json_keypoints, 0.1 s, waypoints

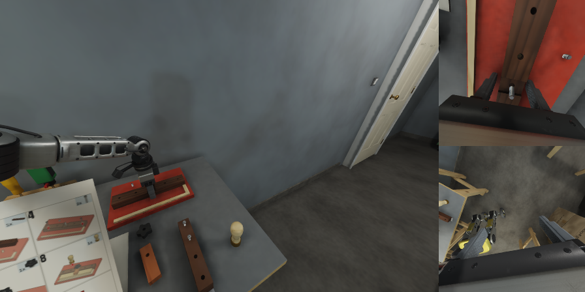R 301 -436 442, 0 0 -100, 0 -100 0, 110. L 467 424 32, 0 0 -100, 69 72 0, 61. Base. Head 17 29. Camera 127 27 483, 84 26 -48, 29 -96 0
{"right": {"points": [301.0, -436.2, 562.4, 301.0, -371.2, 442.4, 301.1, -501.2, 442.4]}, "left": {"points": [466.6, 424.6, 152.3, 494.7, 453.2, 32.2, 438.6, 395.0, 32.4]}, "base": [0.0, 0.0, 0.000], "head": [0.298, 0.503]}

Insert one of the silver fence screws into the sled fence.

{"right": {"points": [300.5, -436.6, 562.6, 300.6, -371.6, 442.6, 300.7, -501.6, 442.6]}, "left": {"points": [466.5, 422.4, 181.9, 494.2, 451.6, 61.8, 437.5, 394.0, 62.0]}, "base": [0.0, 0.0, -0.001], "head": [0.282, 0.503]}
